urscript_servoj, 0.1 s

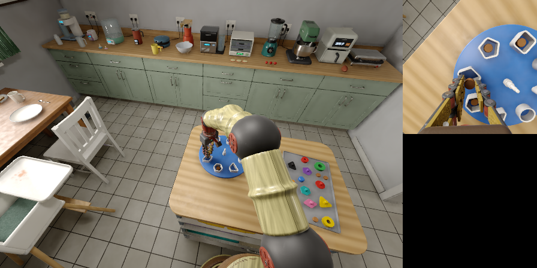R joints -33 34 24 74 -1 48 -23, 599 370 103, 0 -1 -100, 83 -56 1, 23. Torso joints 307. Base. Camera 53 224 915, 62 22 -75, 33 -94 0
servoj([-0.5780, 0.5921, 0.4113, 1.2939, -0.0104, 0.8420, -0.3959])
rq_move(211)
set_torso([0.307])
set_base([0.000, 0.000, 0.0000])

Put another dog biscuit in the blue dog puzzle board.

servoj([-0.5823, 0.6099, 0.4200, 1.2873, -0.0017, 0.8147, -0.3970])
rq_move(215)
set_base([0.000, 0.000, 0.0003])
